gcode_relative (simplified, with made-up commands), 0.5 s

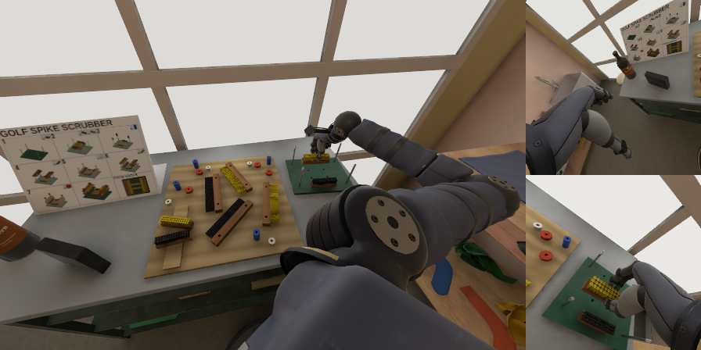R 276 -650 154, 0 0 -100, 68 -73 0, 17, tips 15 30 124, 24 63 125, 6 63 125, -10 43 56, -22 42 51. L 400 303 462, 0 0 -100, -100 0 0, 96, tips 15 12 123, 21 -106 124, 4 -106 125, -13 -107 122, -28 -104 102. Base. Head -52 44. Camera 100 -65 604, 44 -57 -70, -79 -61 0

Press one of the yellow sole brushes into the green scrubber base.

T1 G91 G1 X-25.8 Y-36.6 Z-80.6 A0.0 B0.0 C0.0 S2.4
